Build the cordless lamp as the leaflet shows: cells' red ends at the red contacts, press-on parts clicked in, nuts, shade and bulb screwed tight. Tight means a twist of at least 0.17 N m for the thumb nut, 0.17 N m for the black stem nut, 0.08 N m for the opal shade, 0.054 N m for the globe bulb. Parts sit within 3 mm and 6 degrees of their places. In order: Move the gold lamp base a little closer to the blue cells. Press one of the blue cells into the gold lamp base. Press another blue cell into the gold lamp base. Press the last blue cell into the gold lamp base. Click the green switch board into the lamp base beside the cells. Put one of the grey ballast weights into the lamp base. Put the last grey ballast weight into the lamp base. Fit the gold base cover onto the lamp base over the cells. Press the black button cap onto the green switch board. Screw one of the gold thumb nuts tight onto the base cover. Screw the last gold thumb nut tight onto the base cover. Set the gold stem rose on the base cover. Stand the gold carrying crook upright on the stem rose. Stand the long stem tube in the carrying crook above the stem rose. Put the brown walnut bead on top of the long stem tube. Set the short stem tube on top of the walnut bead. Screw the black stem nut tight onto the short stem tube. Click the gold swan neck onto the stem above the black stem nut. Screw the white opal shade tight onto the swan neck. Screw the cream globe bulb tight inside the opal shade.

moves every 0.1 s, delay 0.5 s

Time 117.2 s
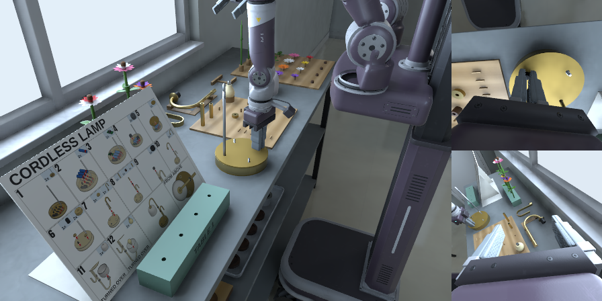C533 R498573598437549440431500572094e584527588 L523645479499600500436500423009e528518477

hold
hold
L500498499
L501496499
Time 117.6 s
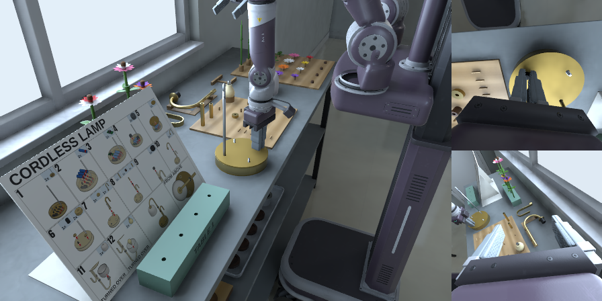C533 R498574598437549440431500572094e584528588 L523645479500600500436500423009e529518477

L501495499
hold
hold
hold
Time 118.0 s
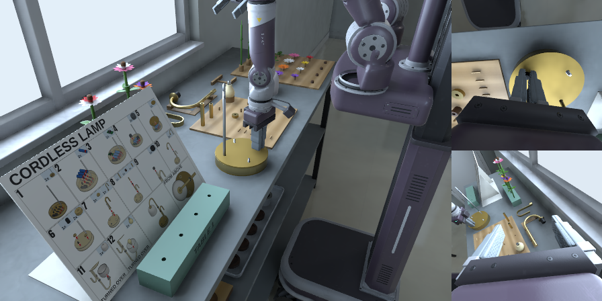C533 R498574598437549440431500572094e584527588 L523645479499600500436500423009e529518477

L501499500
L501501500500500500511
hold
hold
